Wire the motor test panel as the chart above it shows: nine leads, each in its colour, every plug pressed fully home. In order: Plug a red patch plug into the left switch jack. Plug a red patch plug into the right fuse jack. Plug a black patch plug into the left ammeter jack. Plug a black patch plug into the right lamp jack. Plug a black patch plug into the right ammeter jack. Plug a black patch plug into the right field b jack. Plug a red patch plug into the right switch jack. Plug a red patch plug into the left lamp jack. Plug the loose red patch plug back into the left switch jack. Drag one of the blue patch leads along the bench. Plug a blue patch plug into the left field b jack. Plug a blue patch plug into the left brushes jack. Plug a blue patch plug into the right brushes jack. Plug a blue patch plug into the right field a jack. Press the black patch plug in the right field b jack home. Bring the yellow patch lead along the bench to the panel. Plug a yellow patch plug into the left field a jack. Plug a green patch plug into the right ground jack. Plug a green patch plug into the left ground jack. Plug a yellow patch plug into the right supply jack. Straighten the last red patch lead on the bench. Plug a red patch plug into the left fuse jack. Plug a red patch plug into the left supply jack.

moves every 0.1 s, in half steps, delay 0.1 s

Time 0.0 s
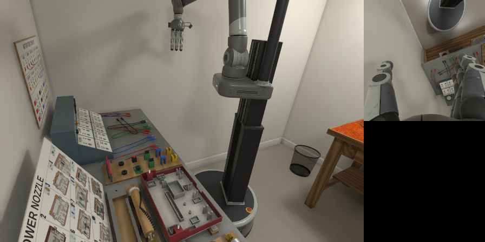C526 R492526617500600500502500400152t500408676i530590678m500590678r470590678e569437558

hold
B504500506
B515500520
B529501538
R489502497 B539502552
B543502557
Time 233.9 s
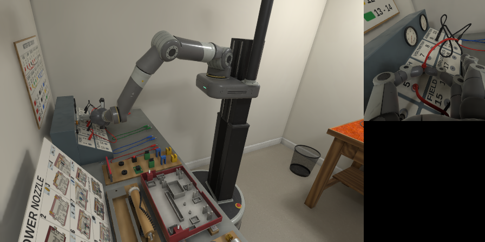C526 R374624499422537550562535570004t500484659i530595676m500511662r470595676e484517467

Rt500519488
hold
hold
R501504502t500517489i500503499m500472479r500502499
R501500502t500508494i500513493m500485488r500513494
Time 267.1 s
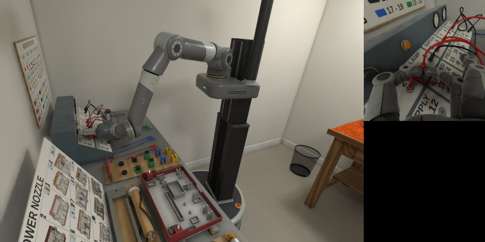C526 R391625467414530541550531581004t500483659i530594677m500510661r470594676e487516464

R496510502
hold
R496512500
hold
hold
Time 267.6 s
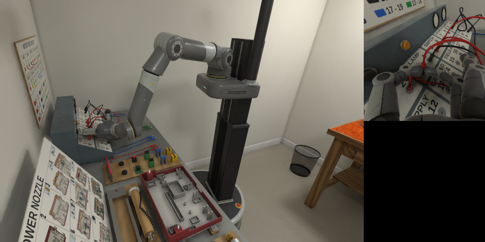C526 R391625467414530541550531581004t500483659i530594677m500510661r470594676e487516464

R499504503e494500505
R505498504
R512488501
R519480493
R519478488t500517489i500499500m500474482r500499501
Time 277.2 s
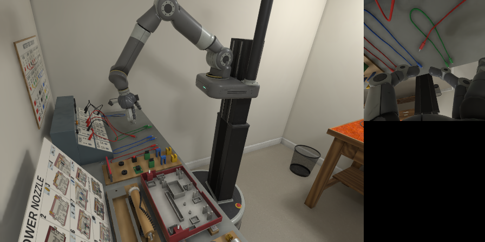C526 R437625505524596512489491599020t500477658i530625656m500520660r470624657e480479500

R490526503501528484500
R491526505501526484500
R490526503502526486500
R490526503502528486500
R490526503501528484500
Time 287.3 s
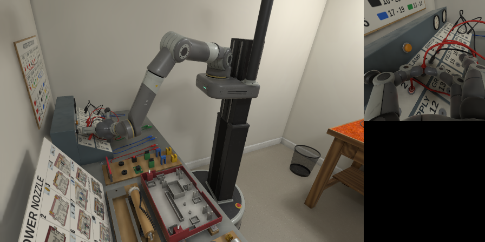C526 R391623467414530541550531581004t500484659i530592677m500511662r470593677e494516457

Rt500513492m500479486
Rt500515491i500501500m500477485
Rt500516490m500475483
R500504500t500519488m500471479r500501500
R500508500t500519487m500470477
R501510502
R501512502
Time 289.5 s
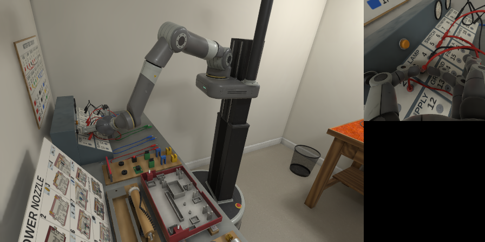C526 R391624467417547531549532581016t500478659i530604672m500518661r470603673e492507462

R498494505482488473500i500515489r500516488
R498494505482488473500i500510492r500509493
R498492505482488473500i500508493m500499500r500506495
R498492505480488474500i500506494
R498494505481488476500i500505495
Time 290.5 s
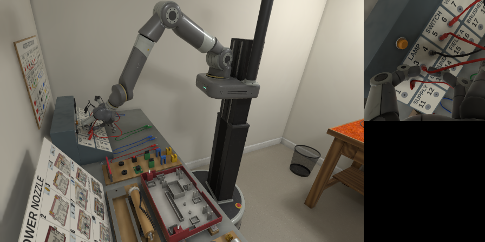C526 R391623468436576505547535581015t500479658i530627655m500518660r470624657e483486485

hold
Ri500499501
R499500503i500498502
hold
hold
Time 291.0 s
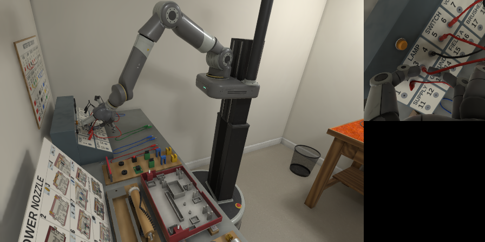C526 R390623469436576505548535581015t500479658i530624657m500518660r470624657e483486485

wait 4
Rt500504500m500496500
Rt500505500m500495500
Rm500495500
Rt500504500m500495500
Rt500504500m500495500
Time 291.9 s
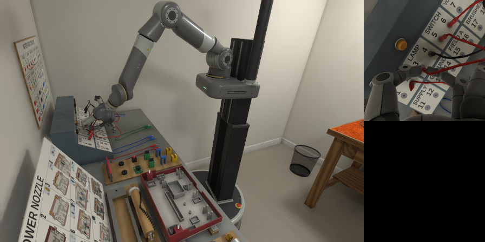C526 R390623468436576505547535581008t500483658i530625657m500514660r470624657e483486485

Rt500499500m500499499
R500500500t500506496i500498502m500488493r500497503
Rt500513491i500494505m500478485r500493506
Rt500518488i500491508m500472480
Ri500491507r500492506
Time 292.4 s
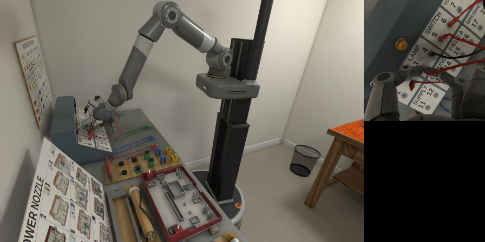C526 R390622468436576505547535581005t500484658i530623659m500512660r470622659e483486485

Ri500492506r500492506
R497504499t500518488i500492506m500472480r500492506
R495510498i500492505r500492505
R494514496i500492505r500492505
R492520497i500495503r500492505
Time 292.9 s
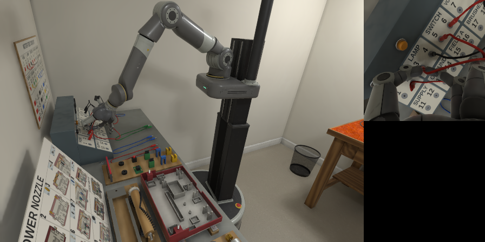C526 R390623468435576505547535581004t500484658i530610669m500512660r470610668e483486485

R491524496500500500500i500494503r500492505
R488526495
Rt500518489i500495503r500496502
Ri500495503
hold
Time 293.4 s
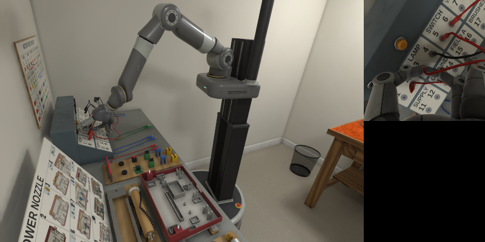C526 R389624468435576505547536581005t500484658i530601673m500512660r470600674e482488485

Ri500498501r500498501
hold
hold
R497510499t500516490i500503498m500474483r500501499
R501504502t500507495i500513492m500487492r500512493
R501502502t500497499i500516490m500502498r500521487
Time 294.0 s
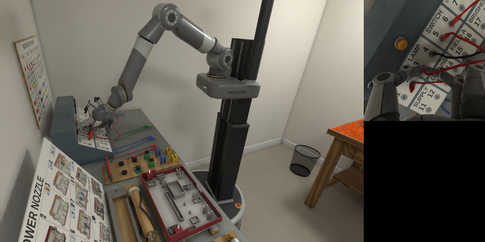C526 R390624468435576504547536581004t500484658i530599675m500512660r470598675e482488485

R503498501t500493501i500516490m500508500r500522485
R509490500t500493501i500515488m500510501
R517480498t500494501i500512490r500506494
R524470494t500498500i500508493m500503501r500505496
R527458491i500506495
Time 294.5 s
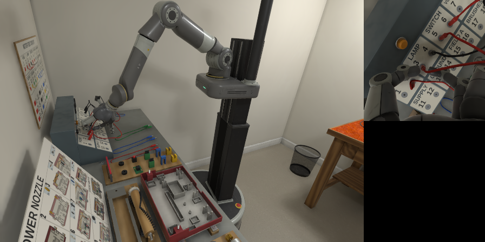C526 R392622468435576505547535581019t500478658i530620661m500520660r470618663e484485485

R520440487491500496500
R511426483481502494500i500503498r500505496
R504422487480502492500
R504424487481500494500
R504436487484498495500
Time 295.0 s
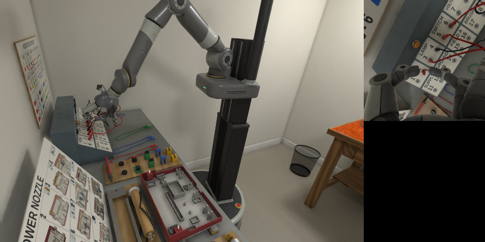C526 R396605464438578497549542576020t500478658i530626655m500520660r470623658e492470490

R503448492488500495500
R503452496491500496500e532474497
R507448514496498497500e519464537
R511442548503494501500e516454571
R513452574512486501500e517458572
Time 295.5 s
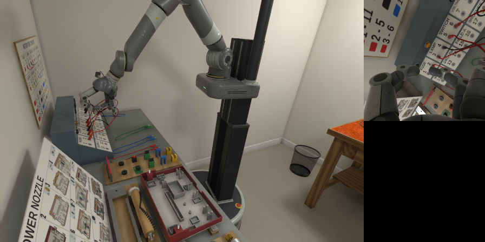C526 R398589462441580488550548572019t500478658i530624657m500520660r470625657e500460496

R516472584521478501500i500504496e514468562
R518486587525474501500i500507493
R521492595528474502500i500513488r500503497
R522498601530476502500i500513487r500507494
R520508596530474501500r500511491
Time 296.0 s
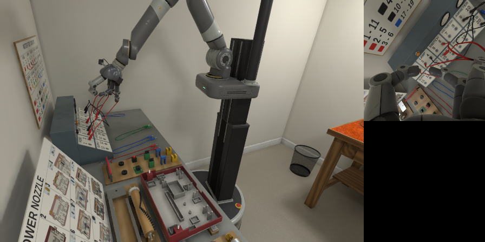C526 R400579483441580487532537587019t500478658i530621660m500520660r470617664e505451511

R513516583527472500500i500505496r500505495e497494542
R510516580527472500500i500503497r500499500e493496548
R510516589527470500500i500501499r500499500
R507514584523472497500i500499501r500501499
R505514576521472498500i500498502
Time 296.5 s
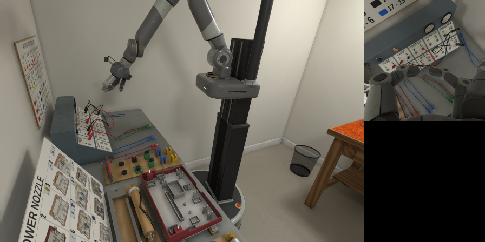C526 R403581507443582493506513599019t500478658i530627655m500520660r470621660e504449525

R505516567521472498500r500503497
R506518573521472496500r500505496
R502520571521470496500
R502520566521472496500
R501520564521472496500
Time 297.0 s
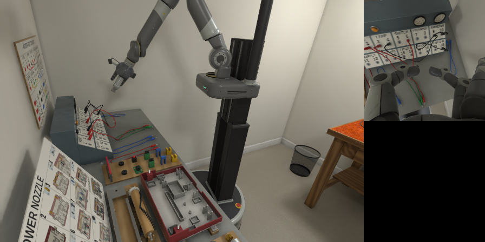C526 R404586528446584494478492597019t500478658i530625657m500520660r470622660e502450536

R501522563520470494500
R500526561520470494500
R501526558520470494500
R500526556517470494500
R499528555516470492500
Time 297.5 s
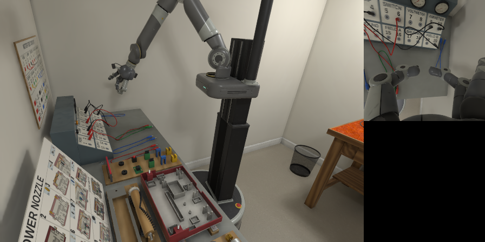C526 R404592545452588496450476583019t500478658i530625657m500520660r470623658e498454544

R498530553516470492500
R497530551516470492500
R499530550516470492500
R498532548516470492500
R496532545513470491500
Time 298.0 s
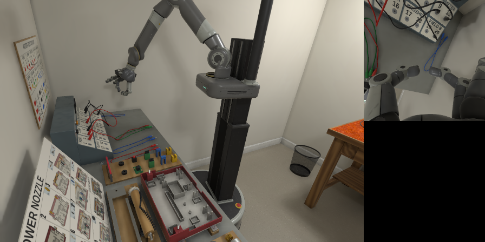C526 R404601560460592497426470560019t500478658i530625657m500520660r470623658e492460550

R495534543512468489500
R497534542512468489500
R496536540511468490500
R495536539511468490500
R494538537511468490500
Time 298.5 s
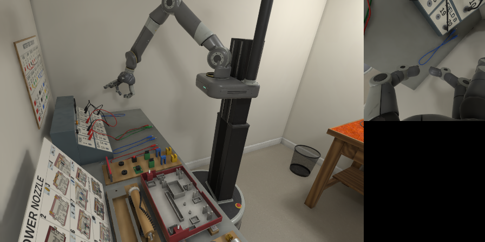C526 R403611572470595497409472530019t500478658i530625657m500520660r470623658e485469557

R493538535510468488500
R494540532508468489500
R493540530508468489500e475544513
R494540528505468488500e473548509
R492540524505468488500e475550513
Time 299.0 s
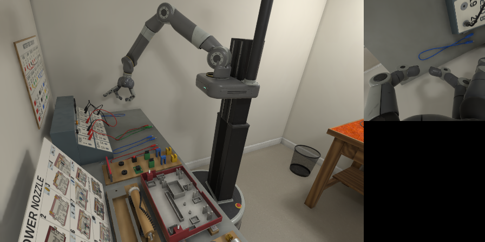C526 R401622581482598498402481498019t500478658i530625657m500520660r470623658e478481562

R495538521506470490500
R495532516503476492500
R497530511502484495500
R496528509501490497500
R497518504502496499500
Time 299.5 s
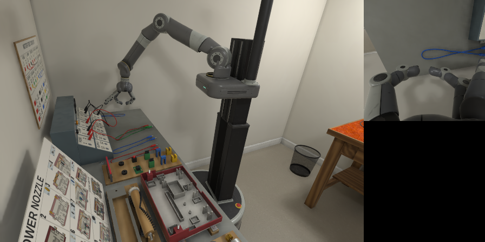C526 R400632587491600497404491472019t500478658i530625657m500520660r470623658e472493566

R499506503
hold
hold
hold
hold
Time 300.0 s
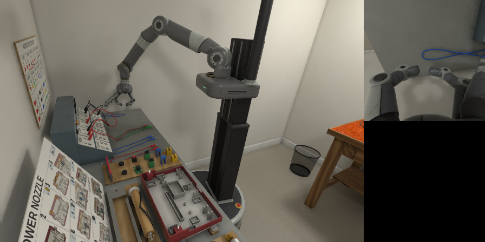C526 R400634587492600498405492470019t500478658i530625657m500520660r470623658e471496566

R501500497
hold
hold
hold
R509482495501506502500
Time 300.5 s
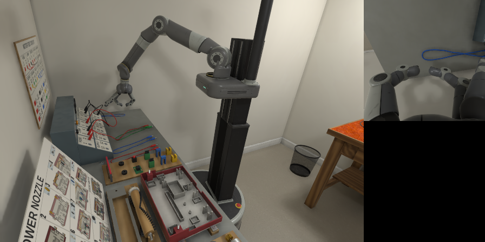C526 R400634587492600498405492470019t500478658i530625657m500520660r470623658e471496566

R516464492502512504500
R523456488503522505500
R528458485503530505500
R529462483504532507500
R529466478504532507500
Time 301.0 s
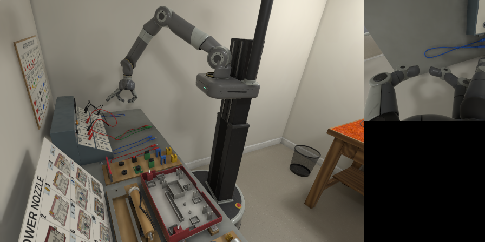C526 R405625584487599502401487489019t500478658i530625657m500520660r470623658e475484561

R532468475501534506500
R534470474500534504500
R536476473500532504500
R535480468500532504500
R538484465500534504500
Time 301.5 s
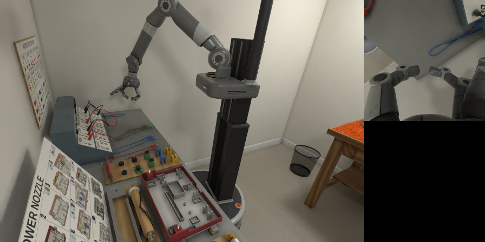C526 R414617577482598508404481521019t500478658i530625657m500520660r470623658e481471549

R539488462499534503500
R542494458498534501500
R543500453498534501500
R545508448498534501500
R548516444499534498500
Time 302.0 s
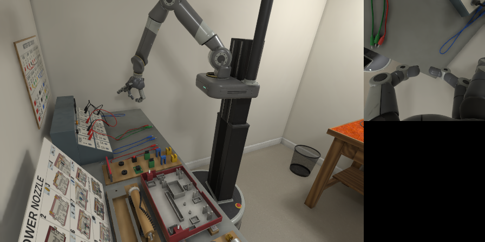C526 R426615566482598512417479552019t500478658i530625657m500520660r470623658e485464535

R548524440500532496500
R549534434500532491500
R549544432503532487500
R543548435503528485500
R534544447503522485500
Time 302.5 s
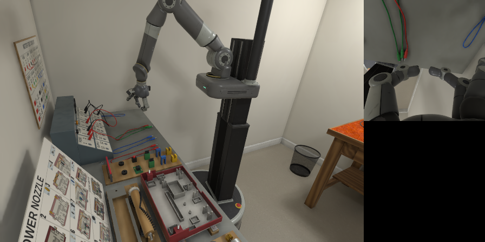C526 R440624548494598517437483576019t500478658i530625657m500520660r470623658e484468514

R524536463502518486500
R513526478503514487500
R507518487502510490500
R502508495502506495500
R500502500
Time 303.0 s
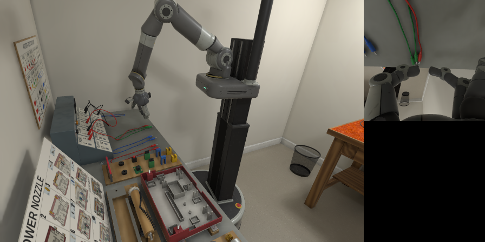C526 R445632540508598519447488584019t500478658i530625657m500520660r470623658e481478499

hold
hold
R497528499491502505500
R495554498483506511500
R495562503480508514500
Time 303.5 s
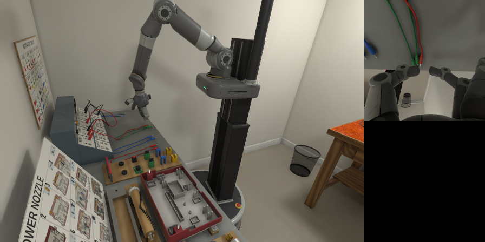C526 R445636540506599515449490585019t500478658i530625657m500520660r470623658e479480501

R496558500481508516500
R497546499488506511500
R497532499
R499524498
R502518499
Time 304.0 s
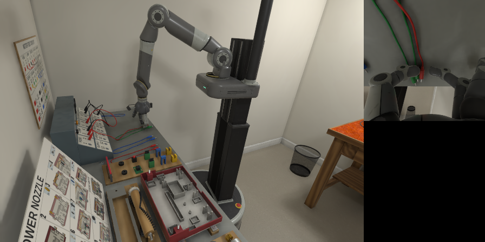C526 R443649540499600505454495588019t500478658i530625657m500520660r470623658e470485522

R501512502
R501512502
Rt500502502m500496500r500501499
Rt500502502m500495500
R502508504m500495500
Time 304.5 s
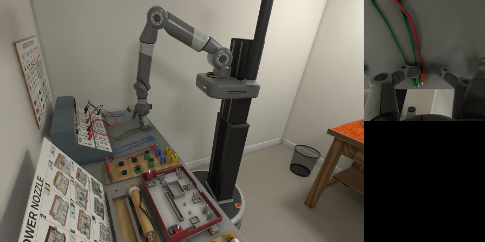C526 R443651539498600504454496589015t500481655i530625657m500519660r470623659e469487523

Rt500501503m500495500r500502498
Rt500501503m500495500
Rm500495500
Rt500501502m500495500
Rt500502502m500495500
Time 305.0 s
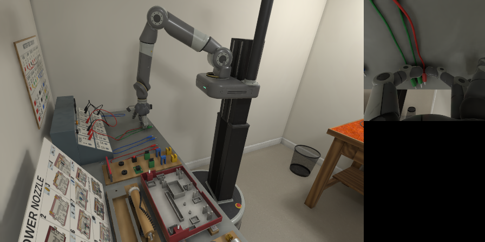C526 R443651539498600504454496589004t500485656i530625657m500511660r470622659e469487524

Rt500502502
Rt500497502m500499499
Rt500498501i500497502m500496496r500501499
Rt500499501i500493506m500494495r500497503
Ri500493506r500494505
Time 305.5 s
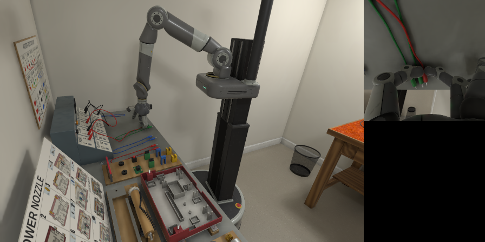C526 R443651539498600504454496589000t500486655i530623658m500509660r470621660e469487524

R503500505i500492506m500494497r500493506
R500494509i500492506r500493505
R498488510i500492506r500495504
R497484511i500492505m500496498
R495482512i500494504m500498499r500503498
